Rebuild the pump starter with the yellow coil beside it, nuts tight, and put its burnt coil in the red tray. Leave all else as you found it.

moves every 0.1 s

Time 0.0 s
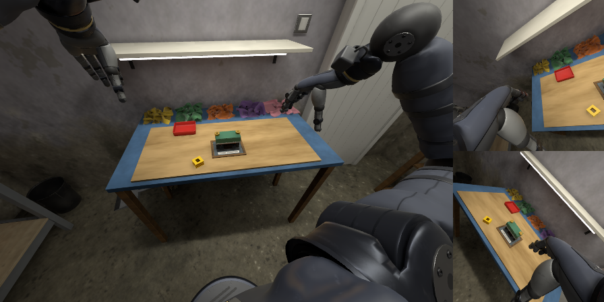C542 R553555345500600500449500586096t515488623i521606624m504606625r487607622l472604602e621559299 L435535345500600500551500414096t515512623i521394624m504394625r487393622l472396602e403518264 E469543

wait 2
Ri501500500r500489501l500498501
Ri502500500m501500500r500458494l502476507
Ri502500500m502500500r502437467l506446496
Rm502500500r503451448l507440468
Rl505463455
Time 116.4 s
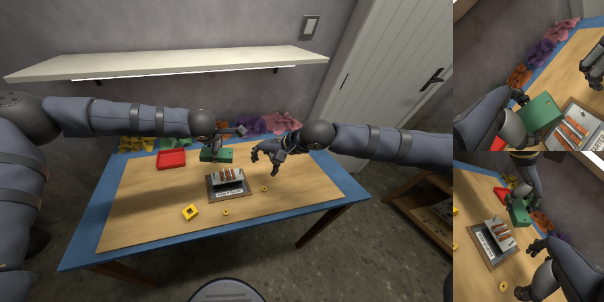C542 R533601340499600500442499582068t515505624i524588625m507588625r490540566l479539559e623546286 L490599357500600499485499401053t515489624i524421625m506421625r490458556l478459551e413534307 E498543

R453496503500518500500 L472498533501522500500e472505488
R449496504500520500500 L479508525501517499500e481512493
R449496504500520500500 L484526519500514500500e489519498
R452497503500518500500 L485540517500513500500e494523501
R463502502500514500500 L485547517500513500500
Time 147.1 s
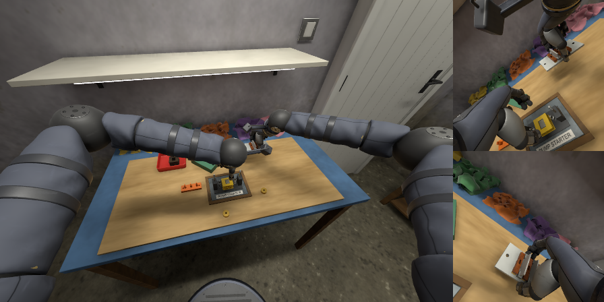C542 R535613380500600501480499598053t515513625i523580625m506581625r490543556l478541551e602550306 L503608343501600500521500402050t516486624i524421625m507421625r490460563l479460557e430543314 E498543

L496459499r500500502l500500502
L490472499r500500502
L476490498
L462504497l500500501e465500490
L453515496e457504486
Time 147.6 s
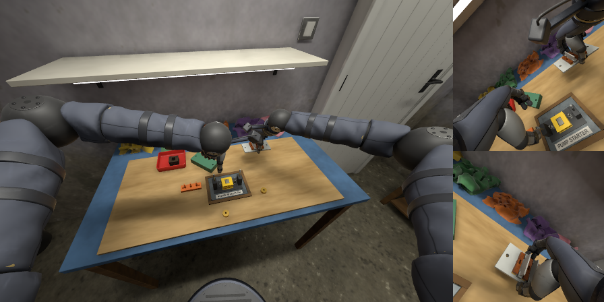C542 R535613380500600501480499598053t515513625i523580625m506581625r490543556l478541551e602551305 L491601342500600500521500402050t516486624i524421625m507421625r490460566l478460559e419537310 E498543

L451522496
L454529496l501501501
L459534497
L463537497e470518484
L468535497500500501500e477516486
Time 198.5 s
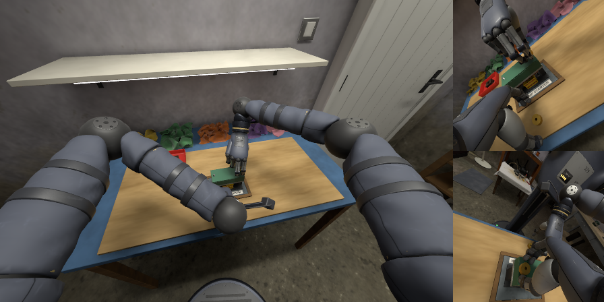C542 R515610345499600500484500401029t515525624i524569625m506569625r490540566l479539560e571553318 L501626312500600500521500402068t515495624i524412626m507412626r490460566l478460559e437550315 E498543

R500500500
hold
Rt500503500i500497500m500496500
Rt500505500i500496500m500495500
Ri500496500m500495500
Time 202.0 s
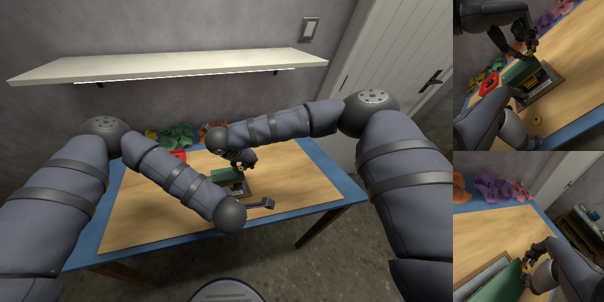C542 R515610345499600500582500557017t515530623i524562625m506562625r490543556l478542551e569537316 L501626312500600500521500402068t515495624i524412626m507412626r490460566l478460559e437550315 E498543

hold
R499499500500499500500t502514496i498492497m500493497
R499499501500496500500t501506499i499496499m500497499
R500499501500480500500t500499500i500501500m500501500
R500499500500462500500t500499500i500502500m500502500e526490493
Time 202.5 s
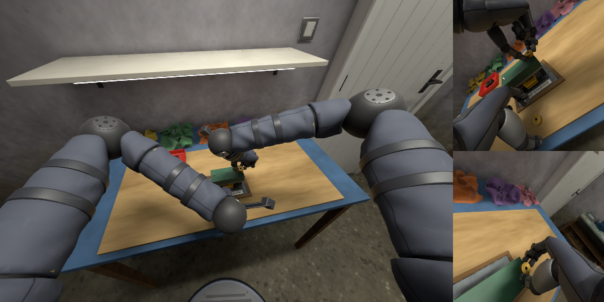C542 R515610345499600500569500573020t515528624i524563625m506563625r490543556l478542551e571536316 L501626312500600500521500402068t515495624i524412626m507412626r490460566l478460559e437550315 E498543

R500500500500449500500t500498500i500503500m500503500
R500500500500443500500t500497500i500503500m500503500e547492484
R500500500501440500500
R500499499501441500500i500502500m500503500r500499502l500499501e549499478
R501500499500448500500r500498504l500498503
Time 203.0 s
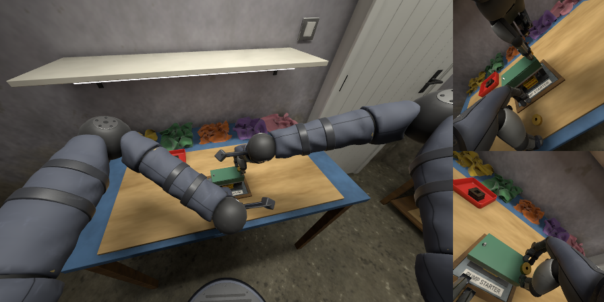C542 R514610345500600500471500596027t515525624i524567625m506568625r490543557l478541552e594533307 L501626312500600500521500402068t515495624i524412626m507412626r490460566l478460559e436550315 E498543

R501500500500454500500i500501500r500497505l501498506e527495483
R501500501500459501500i500501500r500499506l501499504e514487487
R500499501500465501500r500500504
R500499501500471501500r500501503l500500502
R500500501500473500500r500500502e506510499
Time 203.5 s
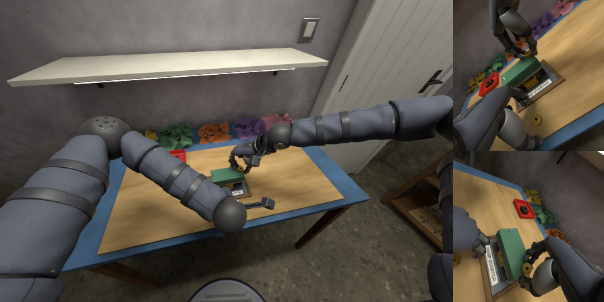C542 R515610345500600500421500561028t515525624i524568625m506568625r490541564l478540557e602529302 L501626312500600500521500402068t515495624i524412626m507412626r490460566l478460559e437550315 E498543

R501500502500473500500r500500502l500500502e510525501
R501500501500471500500
R500500500500468500500r500499501
R499500499500466500500l501499501
R499500499500464500500
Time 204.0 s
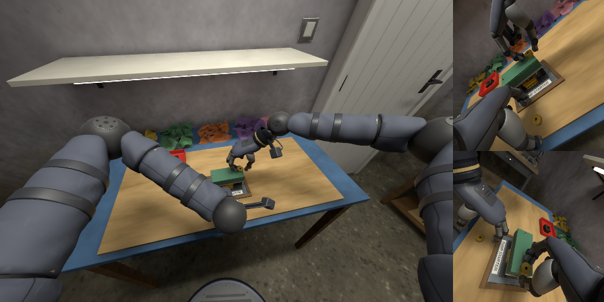C542 R515610345500600500400500510028t515525624i524568625m506568625r490540566l478540559e604544304 L501626312500600500521500402068t515495624i524412626m507412626r490460566l478460559e437550315 E498543

R500500500501455500500e479521515
R500501500501447500500
R499500500500442500500e455513523
R499500500500440500500
R499500500500439500500e445503519
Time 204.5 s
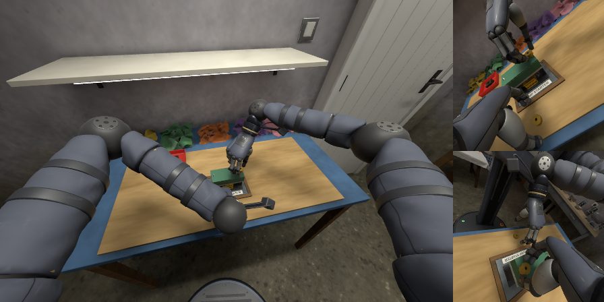C542 R515610345498600500444499417028t515525624i524568625m506568625r490540566l479539560e585553314 L501626312500600500521500402068t515495624i524412626m507412626r490460566l478460559e437550315 E498543

R500501500501443499500
R500499500501464498500
hold
hold
hold
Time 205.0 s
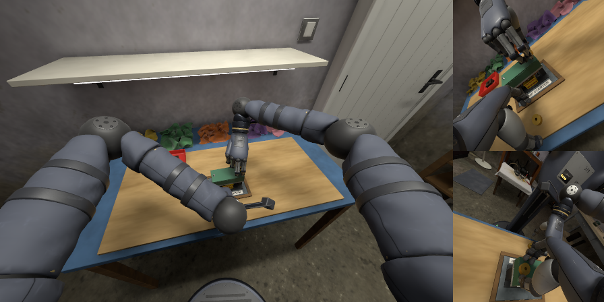C542 R515610345499600500484500401028t515525624i524568625m506568625r490540566l479539560e571553318 L501626312500600500521500402068t515495624i524412626m507412626r490460566l478460559e437550315 E498543

R500500500500500500500
hold
Rt500504500i500496500m500496500 L499502500t500492500i500508500m500509500
L500506500499501500500t500488500i500511500m500512500
Rm500495500 L500510500t500489500i500511500m500512500
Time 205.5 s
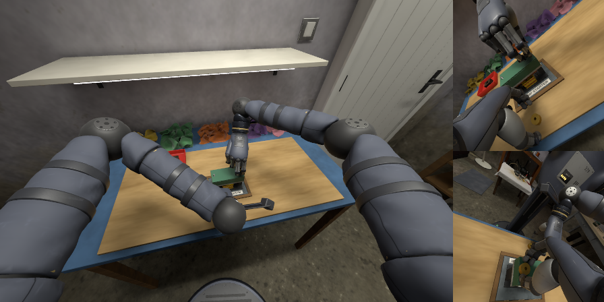C542 R515610345499600500484500401023t515527624i524565625m506565625r490540566l479539560e571553318 L501628312500600500520500402050t515486625i524421626m507422626r490460566l478460559e436551315 E498543

R500501500500501500500t500498500i500496500m500495500 L499514500t500490500i500505500
R500500500500502500500m500495500 L500514500t500497500i500505500m500504500
R500500500i500496500m500498500 L500510500t500497500i500504500
R500500500501513500500t501505500i499499500m500499499e511497499 L500505500i500502499m500503499
R500501501500534500500t501513497i498496498m500495497r500501498l500501498 L500502500t501491498i500505499m500505498r500500498l501500499
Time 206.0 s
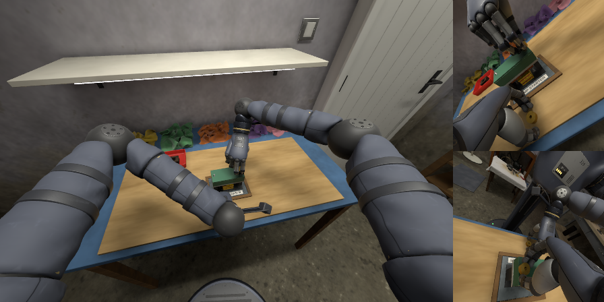C542 R515610345500600501469501405020t515527624i524563625m506561625r490540566l479539560e573553317 L501634312500600500520500402037t515480624i524427625m506428625r490460566l478460559e437555315 E498543

R501500501500550500500t502520494i498492497m500492496r500500497l501500497e545499489 Lt500499500i500501500m500500499r501500500l501500500
R502500500500556500500t502519494i498490496m500491496r500500497l501500497 Lt500501500m500498500r500500501
R501499499500559501500i499489497m500491497r500500497l501500497e552492478 Lr500500501e499500500
R501500499500560501500t504518495r500500497 Li500499500m500499501
R501499499500554501500m499490496r500500497l500500498e536481479
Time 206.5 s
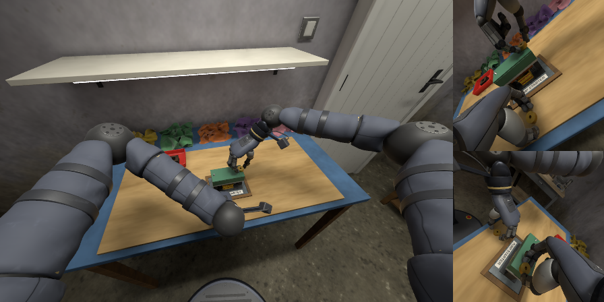C542 R515610345500600500402500480017t513530624i524562625m507561625r490540561l479539555e598549308 L501633312500600500520499402036t515479624i524428625m507427625r490460566l479461559e437554315 E498543

R501499499500544501500t505519494r500500497l500500498
R500500499500537501500e513472488
R500500499500534500500r500501497l500501498
R500500499500531500500e495461494
R499500498500528500500e491464496
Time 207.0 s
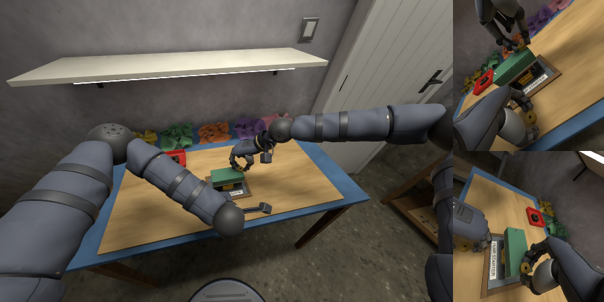C542 R515610346499600500410499543016t514530624i525562625m506560625r491541557l479540552e603534302 L501633312500600499520499402036t515479624i524428625m507427625r490460566l479461559e437555315 E498543

R500500498500526500500m500491496r499501499l500501499e493480498
R499500498500526500500
R499500498500529499500
R499500498500533499500r500502499l500501499
R499500498500536500500
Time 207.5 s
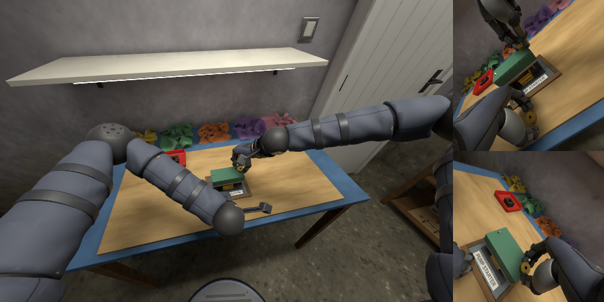C542 R515610345500600500446500584016t514530624i525562625m506561625r490542556l478542551e600529303 L501633312500600499520499402036t515479624i524428625m507427625r490460566l479461559e437555315 E498543

R499500499500541500500
R498500499500550500500e466503519
R498500499500557499500
R498500500500559499500e448501521
R498500500500559499500
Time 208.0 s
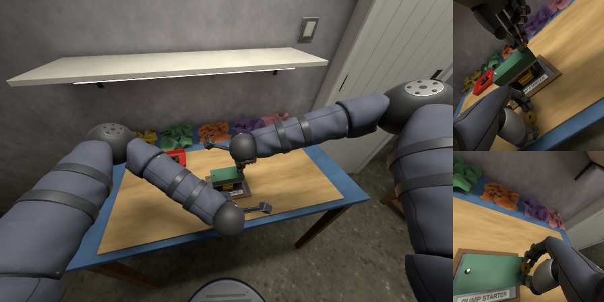C542 R515610345499600500529501596016t514530624i525562625m506560625r490543556l478542551e583531312 L501633312500600500520500402036t515479624i524428625m507427625r490460566l479461559e437555315 E498543

R498499500500560499500t506519494i497490496e451509515
R498499500500549499500
R498499500500525499500
hold
R499499500500501500500
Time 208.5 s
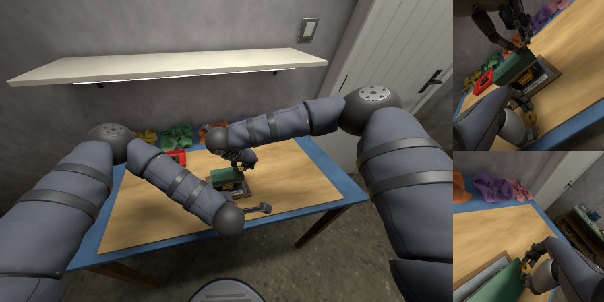C542 R515610345499600500582501557017t515530624i523562625m506560625r490543556l478542551e568535316 L501633312500600500520500402036t515479624i524428625m507427625r490460566l479461559e437555315 E498543

hold
R498499501
hold
Rt503515495i499491497m500493497 Lt500497500i500503500m500504500
Rt501506499i500497499m500497499 L500500500500499500500t500495500i500505500m500505500
R498499501501497500500t500499500i500501500m500501500 Lm500505500
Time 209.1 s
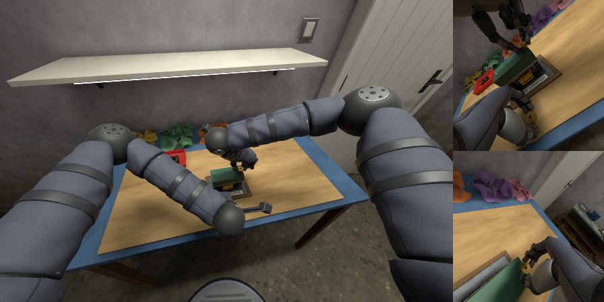C542 R515610345499600500582501557018t515529624i524563625m506561625r490543556l478542551e568535316 L501633312500600500521500402029t515475624i524432625m507431625r490460566l479461559e437555315 E498543

R498499501501481500500t500498500i500502500m500502500 Lt500496500i500505500m500505500
R499500501500463500500t500497500i499503500m500503500e523490493 Lt500497500i500505500m500505500
R500500501500450500500t500496500i500503500m500503500 Lt500496500i500505500m500506500
R500499500500444500500i500502500e545492485 L500500500t500496500i500505500m500506500
R500499499501442500500t500499500m500502500 L500500500t500501500i500505500m500501500
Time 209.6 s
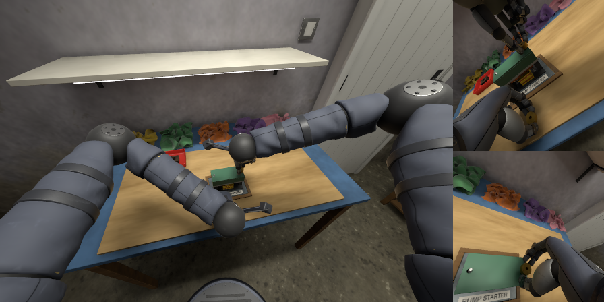C542 R515610345499600500527501596026t515525624i523567625m506565625r490543556l478542551e583531312 L501633312500600500521500402020t515472625i524437626m507438626r490460566l479461559e437555315 E498543

R501500499501442500500i500501500m500503500r500499502l500499501e549499479 Lt500493498i500502499m500503498r500500499
R501500500500446500500r500498506l501498505 Lt501484496i499505498m499507497r500500497l500500498
R500499500500451500500i500501500r500499504l501497505e528496483 Lt502480494i499506497m499508496
R500500500500457500500i500501500r500497504l501498505e514487487 Li498508497m499509496r500500497l500500497
R500500500500465501500r500498504l500499504 Lt502481494i498509497m500510496r500500497
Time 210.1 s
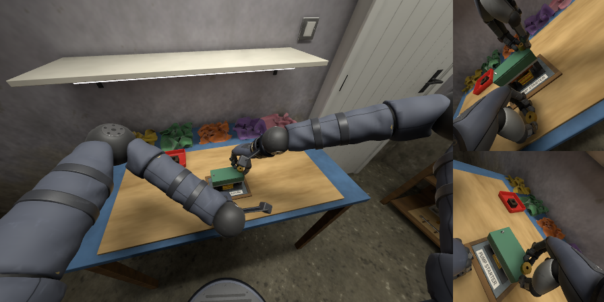C542 R515610345501600500437501577028t515525624i524568625m506568625r490541561l479539556e599528303 L501633312500600500521500402017t516470624i524438625m506438625r490460563l479460557e437555315 E498543

R500499501500472501500m501501500l500500503 Li498510497r500500497l501499498
R500499502500475500500e506506499 Lt501482494r500500497l501499498
R500499502501475500500r500501502l500500501
R501501500500473500500 L500499500t501481494m499510496r500499497l500500498
R501501499500470500500 L500497500t501480494l500500498
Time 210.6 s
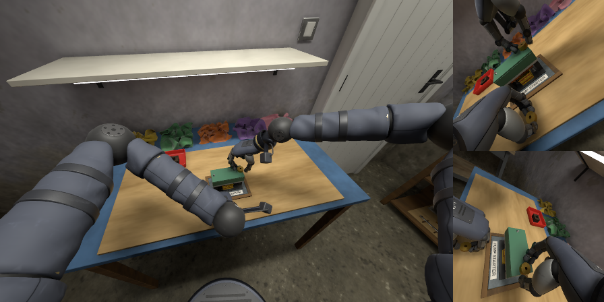C542 R515610345500600500407500538029t515525624i524569625m507569625r490540565l478539559e603534302 L501633312500600500521500402017t516470624i523438625m506438625r490460559l479459554e437555315 E498543

R500500499500468501500 L500495500m499511496l500500498
R500500500500466500500 L500494500i499510497r499499498l500499498
R500500500500458500500 L500491500t501479493
R499500500501450500500e471519519 L499487500
R499500500501445500500 L499486500m500511495r500498499
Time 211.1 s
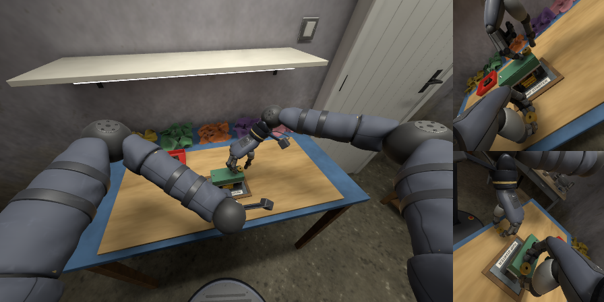C542 R515610345500600501410500457029t515525624i524569625m507569625r490540566l478539559e597549308 L501628312500600500521500402017t515470624i524439625m505439626r490459556l478458551e436552315 E498543

R499500500500442500500 L499489500
R499501499500441499500e446504520 L500494499
R500500500501441499500
R500499500501442499500e448496512
R500500500501444499500
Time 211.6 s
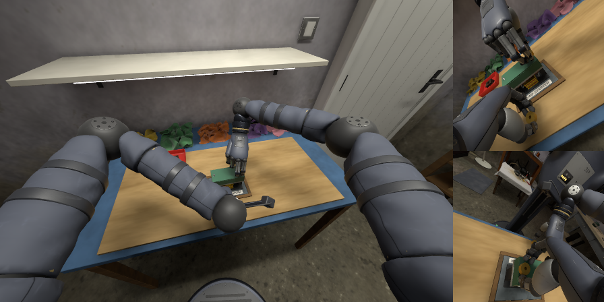C542 R515610345498600500495500400029t515525624i524569625m507569625r490540566l478539559e571552318 L501626312500600500521500402017t515470624i524439625m506439626r490457556l478458551e436551315 E498543

R501500501501463498500
R501500501501485498500
hold
hold
hold
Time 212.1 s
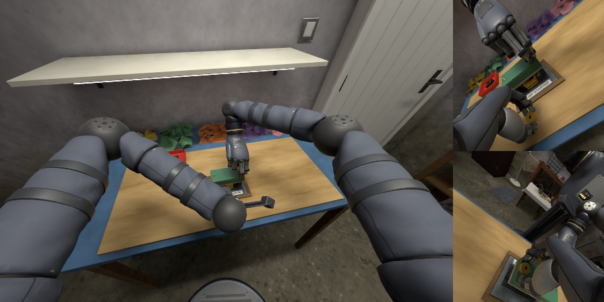C542 R515610345499600500518500402029t515525624i524569625m507569625r490540566l478539559e564551319 L501626312500600500521500402017t515470624i524439625m506439626r490457556l478458551e436551315 E498543

hold
R500500500500501500500t500504500i500496500m500495500
hold
R501500500500501500500t500504500i500496500m500495500
Rt500501500i500496500m500495500
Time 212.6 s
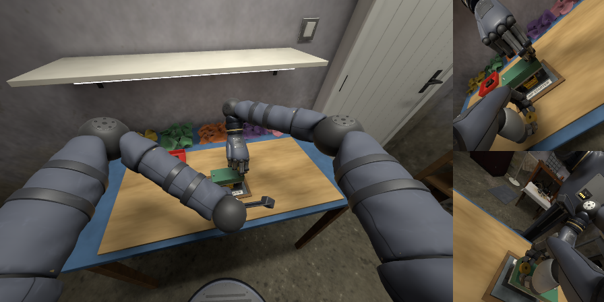C542 R515610345499600500517500401022t515528624i524565625m507564625r490540566l478539559e564552319 L501626312500600500521500402017t515470624i524439625m506439626r490457556l478458551e436551315 E498543

R500500499500501500500t500498500i500496500m500498500
R500500500500505500500t501500500i500499500 Li498511496
R500500500500523500500t501509498i499498499m499496498r500500499l501500499e515500498 Le500500500
R500500500500543500500t502516496i499494498m499493497r500500497l501501497
R501500500500553500500t501513497i499494498m499494498e544501492 Le499500500
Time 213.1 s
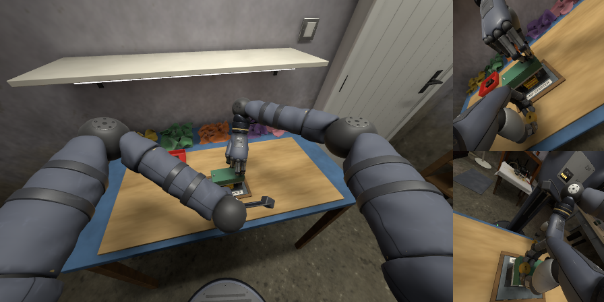C542 R515611345500600500474500404018t514530624i524563625m506562625r490540564l479539557e571552318 L501626312500600500521499402017t515470624i524439625m506439626r490457556l478458551e436551315 E498543

R501500500500556501500t502513497i499493498m500494498r500500497l501500497
R500500499500556501500t503515496i499492498m500493497r500500497l500500498e551497484
R500500499500556501500t503517495i499491497m500492496l500500498
R500500499500557501500t504519494i498491497m500491496r500500497l500500498e546487478
R500500499500555501500i498491497l500501498
